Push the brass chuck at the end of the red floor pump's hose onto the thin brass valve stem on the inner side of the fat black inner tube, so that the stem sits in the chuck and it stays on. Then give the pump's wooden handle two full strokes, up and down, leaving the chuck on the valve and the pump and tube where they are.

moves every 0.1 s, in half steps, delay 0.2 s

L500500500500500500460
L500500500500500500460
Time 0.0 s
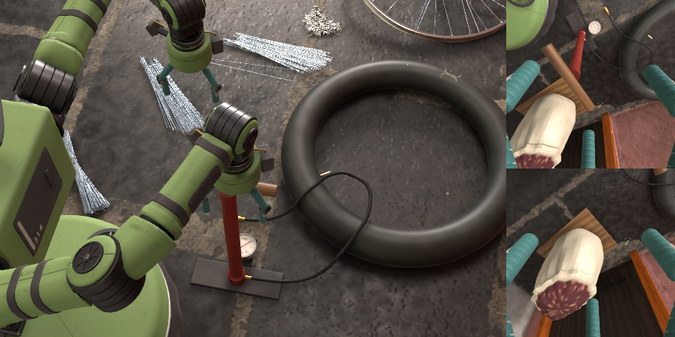C559 R484799414500600500521500598102e440754361 L461815489500600500520500598102e419782540

L500500500500500500460
L500500500500500500460
L500500500500500500480
hold
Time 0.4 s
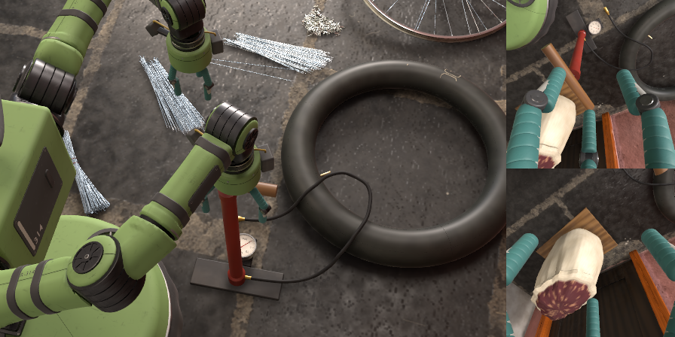C559 R484799414500600500521500598102e440754361 L461816489500600500520500598055e419782540

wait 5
L500500500500502500500
L501502498499504502500
L503502500499506502500
L503504500499506502500
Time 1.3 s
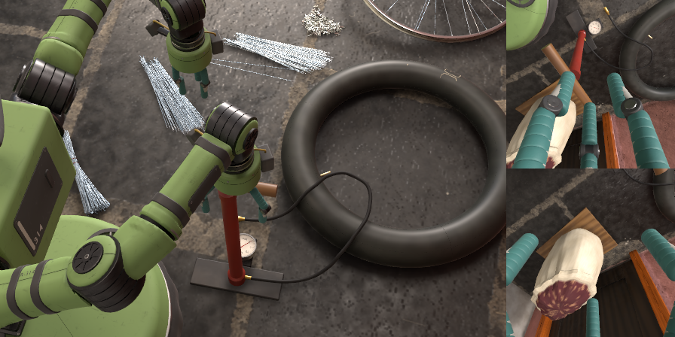C559 R484799414500600500521500598102e440754361 L461816489500600500521500598038e419782540

L503504500497506500500
L504504498497508500500
L504504498497508500500
L504504498498510503500e506506502
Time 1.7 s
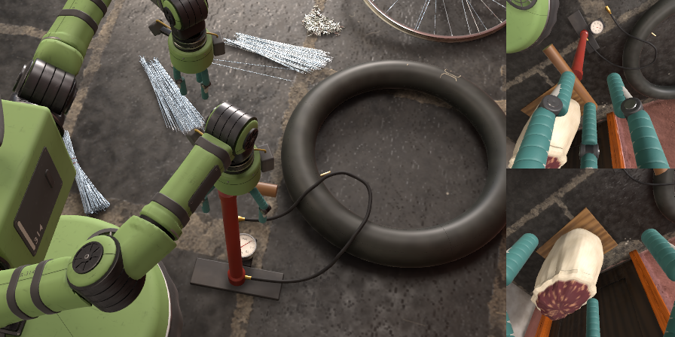C559 R484799414500600500521500598102e440754361 L462816489499600499525502597038e419782540

L504506498498510503500
L504508498496512502500
L506506499496512502500
L506506499496512502500
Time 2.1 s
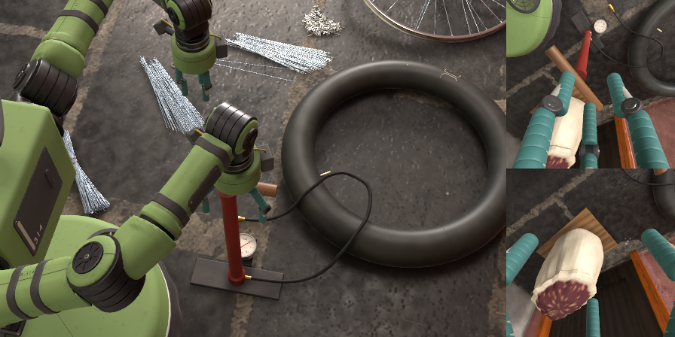C559 R484799414500600500521500598102e440754361 L462817488497600497531504595038e419782539

L506508499496514502500e502508501
L506510499494514501500e502510501
L504510501493514502500e502512501
L504508501493516502500e502508501
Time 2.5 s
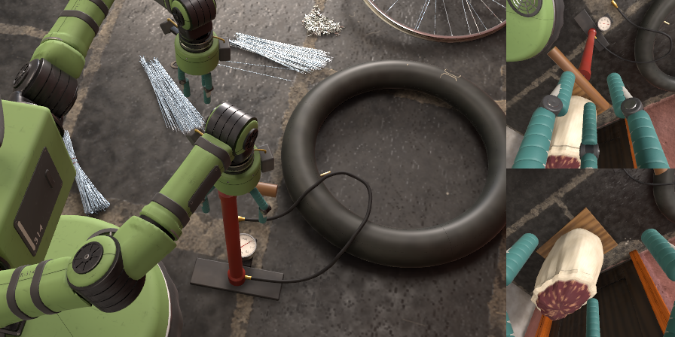C559 R485799414500600500521500598102e440754361 L463819488496600495539507592038e420783539

L504510501496516502500e502506501
L506510502494516501500e500504503
L506510502494516501500e499506502
L506510505493516502500e498506503
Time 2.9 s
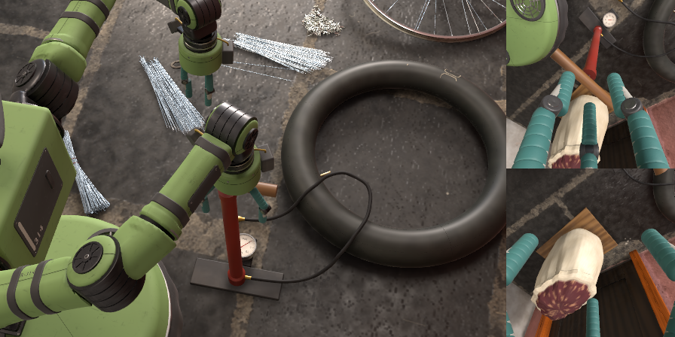C559 R484799414500600500521500598102e440755361 L464820488494599491548511587038e420785539

L506510505494516501500e499504502
L506512505494516501500e498504503
L506512505494516501500e498504503
L505512506494516501500e496504502
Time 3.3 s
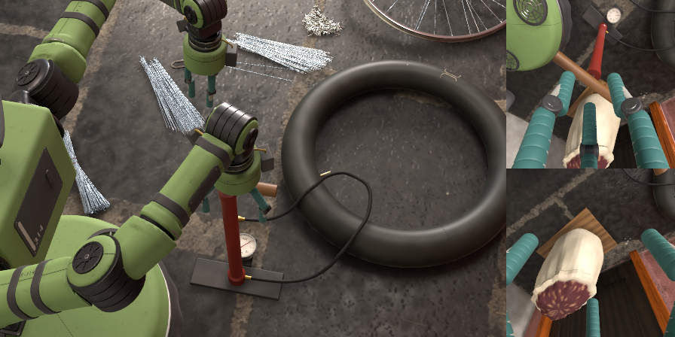C559 R485799414500600500521500598102e440755361 L466822489492599488556514581038e420786540

L505510506494518501500e494504501
L504510508493518500500e493502502
L506512509494516501500e493502502
L506512509494516501500e494502501
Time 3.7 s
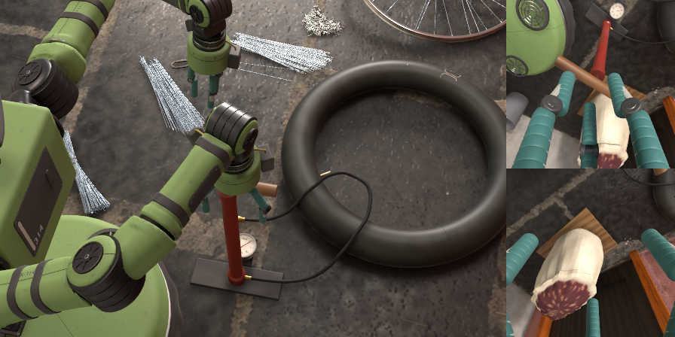C559 R484799414500600500521500598102e440755361 L466824490490598485565518574038e419786540

L506512509496516499500e496504502
L504510511496516499500e496504502
L504510511496516499500e496502502
L504510511496516499500e496502502
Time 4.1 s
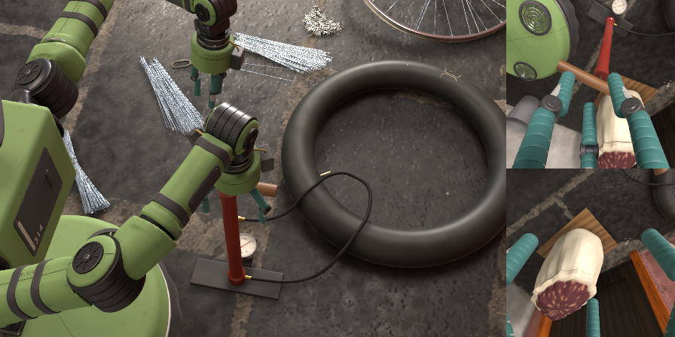C559 R485799414500600500521500598102e440754361 L467826492488598483572520566038e418787540

L504510511496516499500e496502502
L504510511497514498500e497502500
L506508509497514498500e497502500
L506508509497514498500e497502500
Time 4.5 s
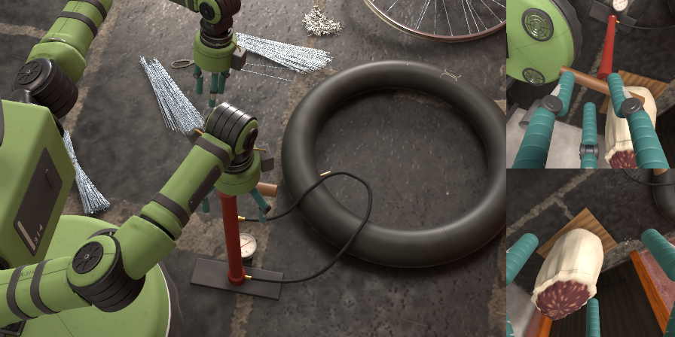C559 R484799414500600500521500598102e440754361 L468828494487597481579522558038e418787540

L504508511496514499500e499502502
L504508511496514499500e499506502
L504508511497514498500
L504508508498514499500
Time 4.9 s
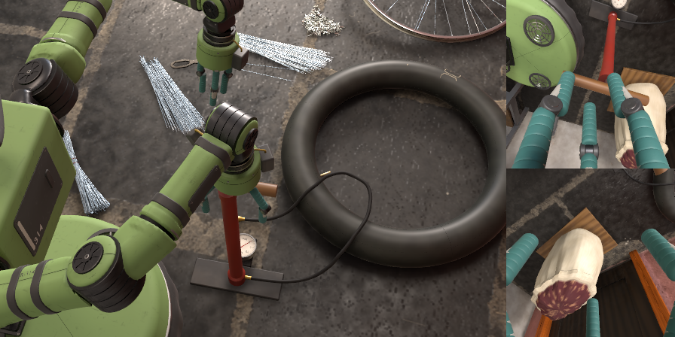C559 R485799414500600500521500598102e440754361 L469830496486597480584522550038e417788540

L504506508498512499500
L502506507498512499500
L504506508498510499500
L502506507498510499500
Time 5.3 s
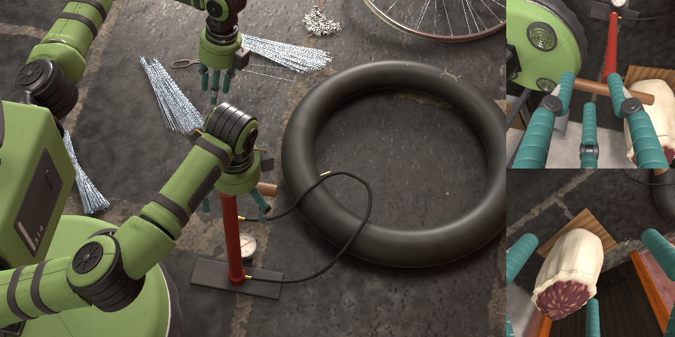C559 R484799414500600500521500598102e440755361 L470831498485597480588522542038e417788540

L504506505498510499500
L502506504498508499500
L504504505498508499500
L502504504498506499500
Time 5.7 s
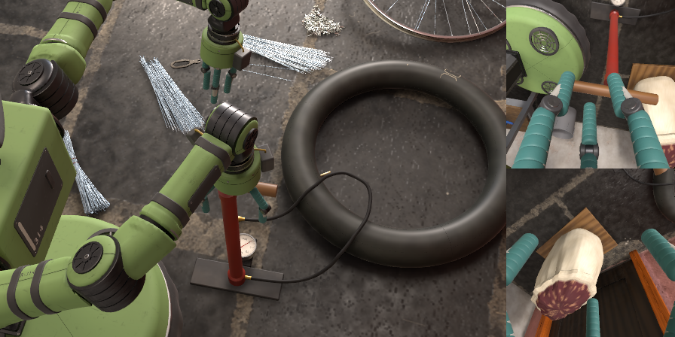C559 R484799414500600500521500598102e440755361 L470832499485597480591522536038e417788540

L502504504498506499500
L500504503498506499500
L500502503
L502502501
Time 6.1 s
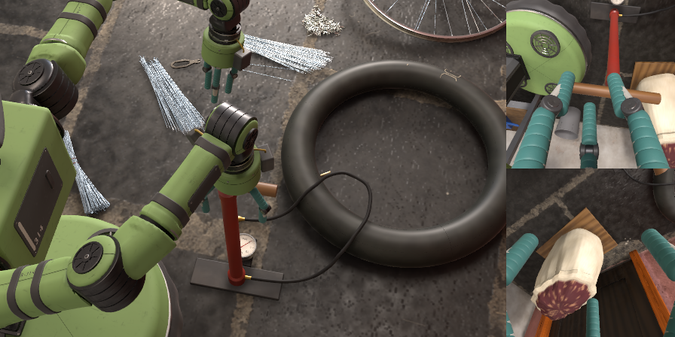C559 R484799414500600500521500598102e440755361 L471833499484597479592522532038e417789540

L502500501500502500500
hold
L500500500
hold
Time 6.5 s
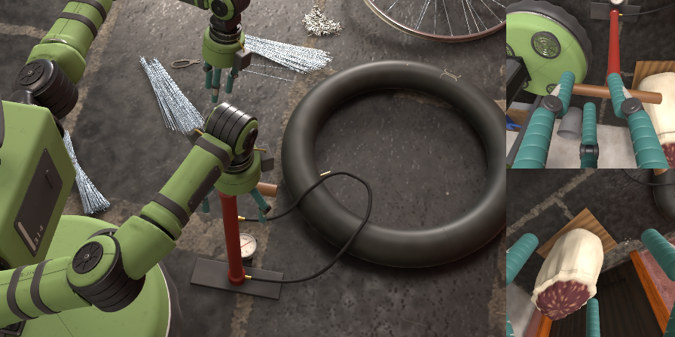C559 R484799414500600500521500598102e440755361 L471833500484597479593522530038e417789540

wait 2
R500504500 L500504500
R500510500e500510500 L500512500e500512500
R500520500e500520500 L500520500e500520500
R500528500e500530500 L500528500e500530500
R500534500e500536500 L500534500e500536500
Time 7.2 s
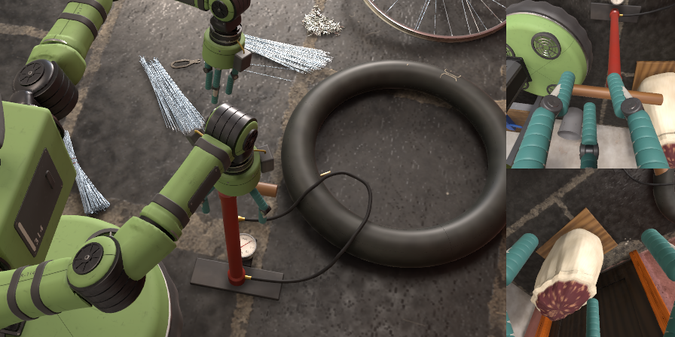C559 R484801414500600500521500598102e440755361 L471835500484597479593522530038e417789540

R500542500e500544500 L500542500e500544500
R500550500e500548500 L500550500e500548500
R500558500e501552498 L500556500e500550500
R500562500e502554497 L500560500e499550502
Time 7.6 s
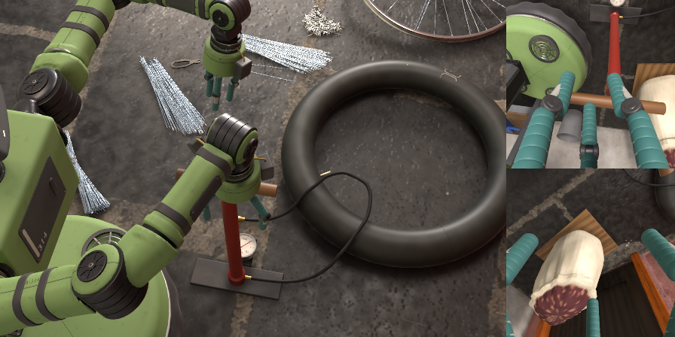C559 R484808414500600500521500598102e440762361 L471842500484597479593522530038e417795540

R500554500e501552498 L500554500e500550500
R500550500e500550500 L500552500e500550500
R500548500e500548500 L500548500e500550500
R500550500e500548500 L500548500e500550500
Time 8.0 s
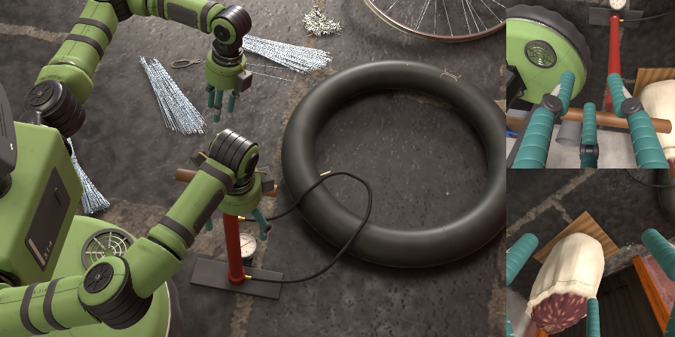C559 R485818414500600500521500598102e441772361 L471852500484597479593522530038e417805541

R500550500e500550500 L502550501e500550500
R500550500e500550500 L500550500e500550500
R500546500e500550500 L500548500e500550500
R500548500e500550500 L500548500e500550500
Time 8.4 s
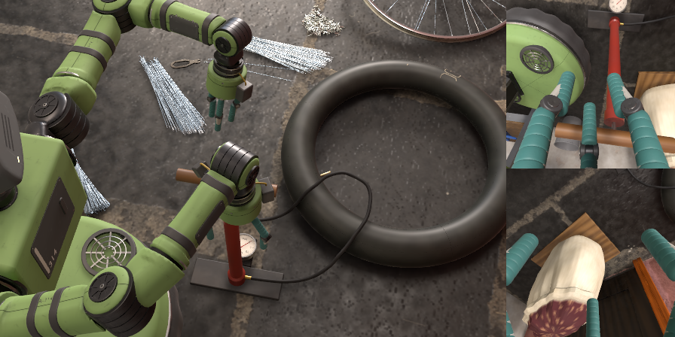C559 R484828414500600500521500598102e441781361 L471862500484597479593522530038e417814541

R500550500e500550500 L500550500e500550500
R500552500e500550500 L500550500e500550500
R500548500e500548500 L500548500e500550500
R500550500e500550500 L500550500e500550500
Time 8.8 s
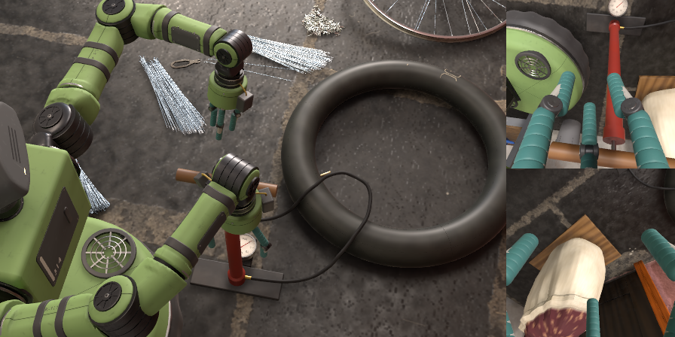C559 R484837414500600500521500598102e441790361 L471871500484597479593522530038e417823541

R500548500e500550500 L500548500e500550500
R500552500e500550500 L500552500e500550500
R500548500e500550500 L500550500e500550500
R500550500e500550500 L500552500e500550500
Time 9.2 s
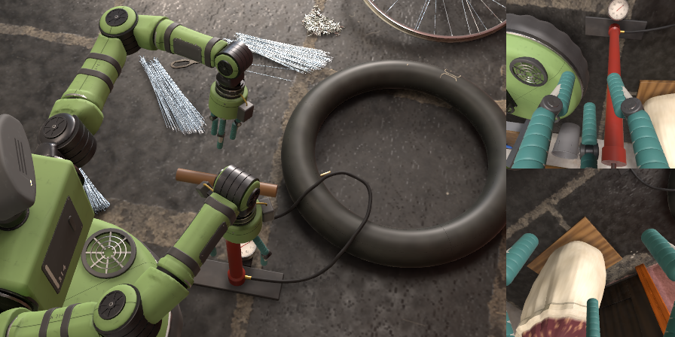C559 R484846414500600500521500598102e441799361 L471880500484597479593522530038e417833541

R500548500e500550500 L500548500e500550500
R500552500e500550500 L500550500e500550500
R500548500e500548500 L500546500e500550500
R500548500e500548500 L500548500e500550500
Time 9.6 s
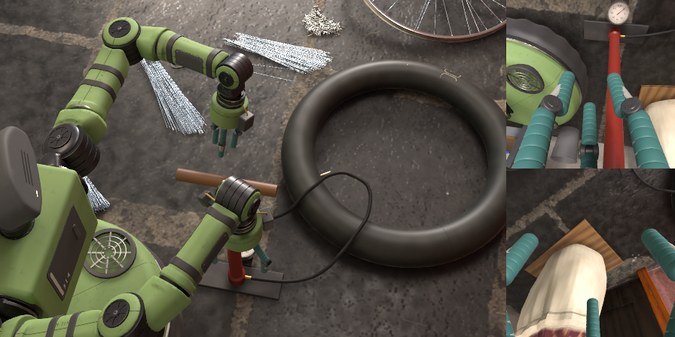C559 R485855414500600500521500598102e441809361 L471889500484597479593522530038e417842541

R500548500e500550500 L500550500e500550500
R500550500e500550500 L500550500e500550500
R500550500e500550500 L500550500e500550500
R500550500e500550500 L500550500e500550500
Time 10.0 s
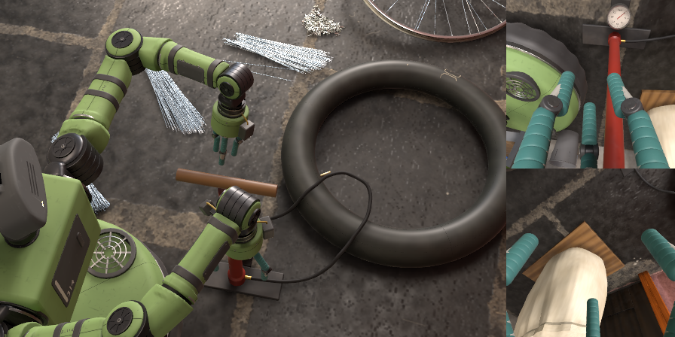C559 R484864414500600500521500598102e441818361 L471899500484597479593522530038e417851541

R500550500e500550500 L500550500e500550500
R500550500e500550500 L500550500e500550500
R500550500e500550500 L500550500e500550500
R500550500e500550500 L500548500e500550500
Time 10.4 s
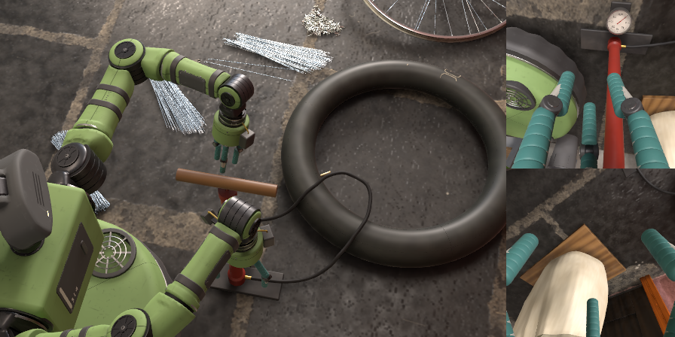C559 R484874414500600500521500598102e441827361 L471908500484597479593522530038e417860541

R500548500e500550500 L500548500e500550500
R500548500e500548500 L500546500e500550500
R500544500e499546502 L500544500e500548500
R500538500e498544503 L500538500e501546498
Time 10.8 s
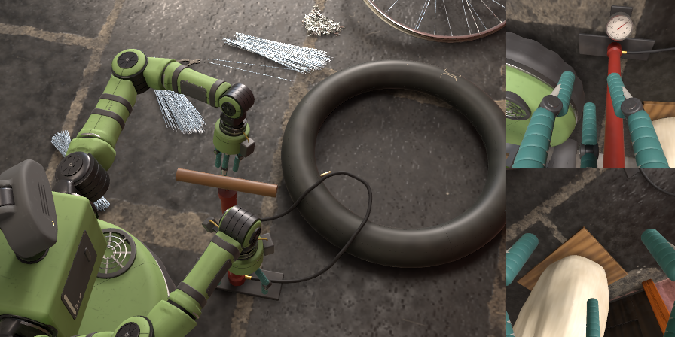C559 R484883414500600500521500598102e441836361 L471917500484597479593522530038e417870541

R500528500e498536503 L500530500e501538498
R500520500e499524502 L500520500e501526498
R500512500e500512500 L500512500e500514500
hold
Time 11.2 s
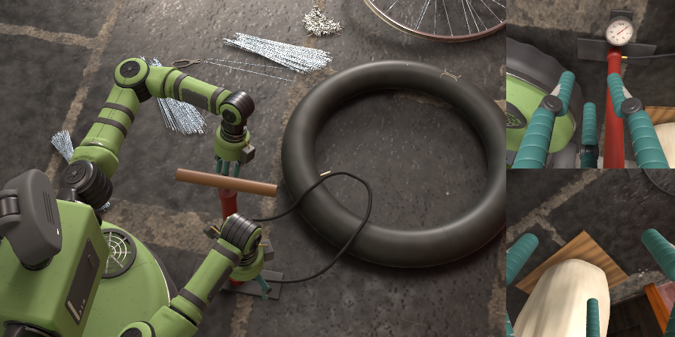C559 R484890414500600500521500598102e440845361 L471924500484597479593521530038e417878540

L500504500
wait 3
L500502500
L503502500500502500500
L503504500501502498500
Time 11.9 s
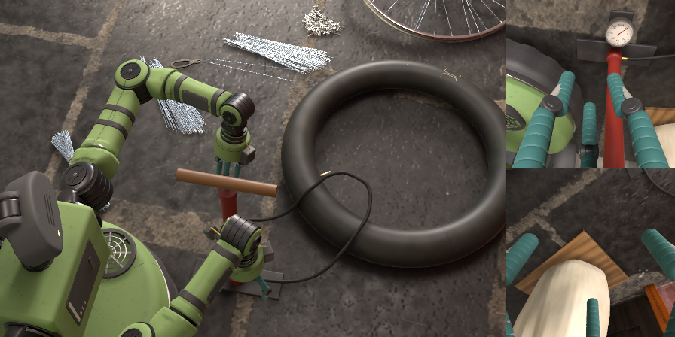C559 R484891414500600500521500598102e440846361 L471925500484597479593522530038e417880540

L504504498502504497500
L504506498502504497500
L508508496502506497500
L511510496502506497500
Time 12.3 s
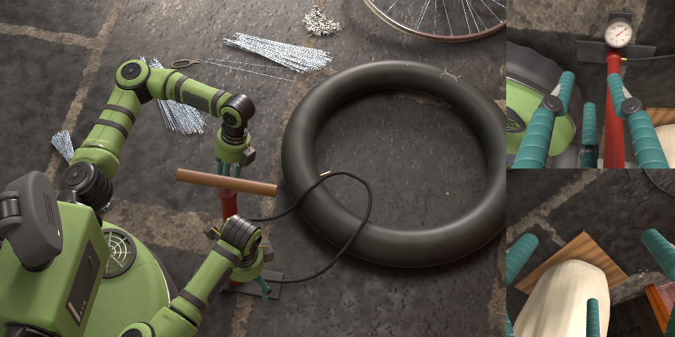C559 R484891414500600500521500598102e440846361 L472925500485597480594520528038e418880540

L511510496504508495500
L512512494505508496500
L512514491505510496500
Re500498500 L513516490504510495500e514508495
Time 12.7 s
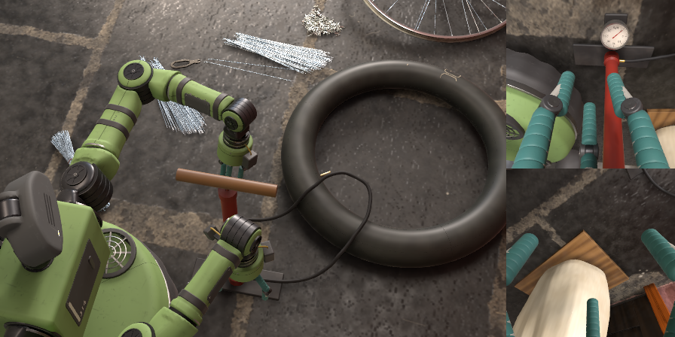C559 R484891414500600500521500598102e440846361 L473927499486598483595518525038e419880540

L513518490503512492500e511510496
L515522486503512492500e514514495
Re500502500 L515524484503514492500e515516494
L515524484500512493500e512516494
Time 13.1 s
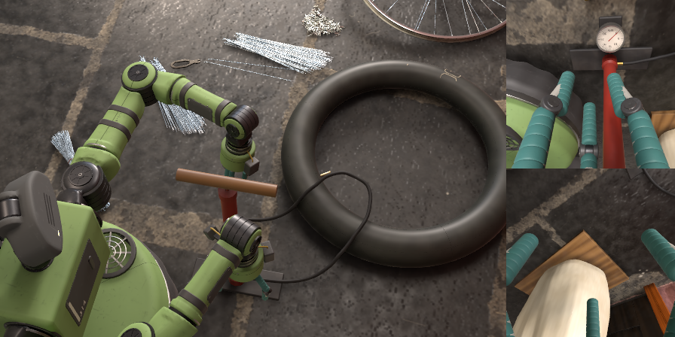C559 R485891414500600500521500598102e440846361 L476930497489598487597514518038e421880539

Re501502498 L513526482499512494500e511518496
L512528481499514494500e510520493
L510530480499514494500e510522493
Re501500498 L510532480499512492500e506526495
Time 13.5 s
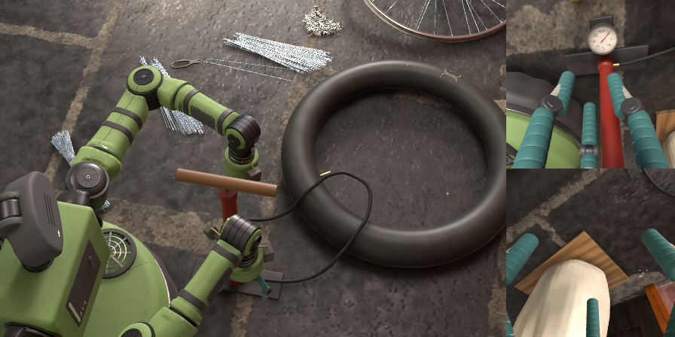C559 R484891414500600500521500598102e440846361 L479934494491599488599510511038e424883538

L509532482496510492500e504526495
L506534485496510492500e501528496
L506534485495510494500e497532498
L504534485495508494500e498530496
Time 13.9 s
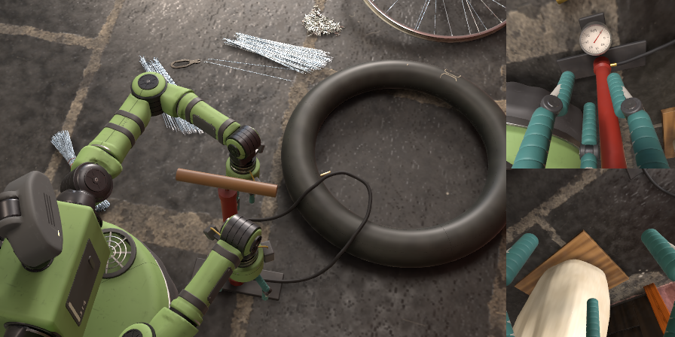C559 R485891414500600500521500598102e440846361 L480940490495599487600506503038e426888537

L502534491496506495500e491534498
L500534493498506493500e487530500
L500534497498504493500e484530501
L497532500496502492500e482528501
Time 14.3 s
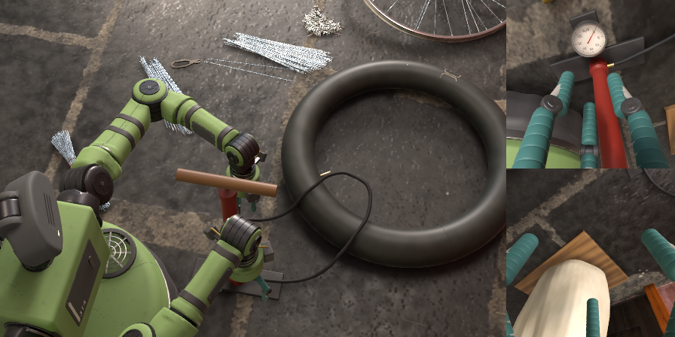C559 R484891414500600500521500598102e440846361 L481946488498599485600501497038e425893537

L496530505496502495500e478528503
L496528509496500495500e475524503
L494526511498500496500e475522503
L492526514499498494500e472520504
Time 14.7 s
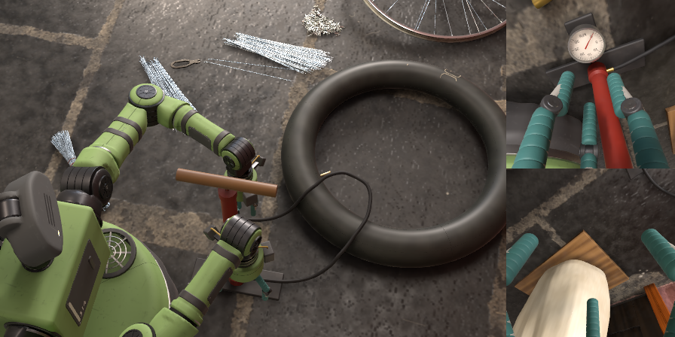C559 R485891414500600500521500598102e440847361 L481952488502598483600497496038e422899537

L492524517e475518503
L493520520501498496500e475516503
L494518518501498496500e476514502
L493516520501498496500e475510503
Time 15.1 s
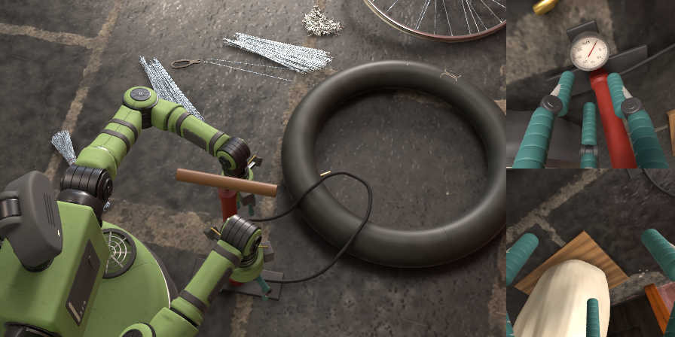C559 R484891414500600500521500598102e440846361 L479957491505598482600494496038e417903537

L493514520502498497500e478508503
L493512520502498497500
L494510515
L495508514501498498500
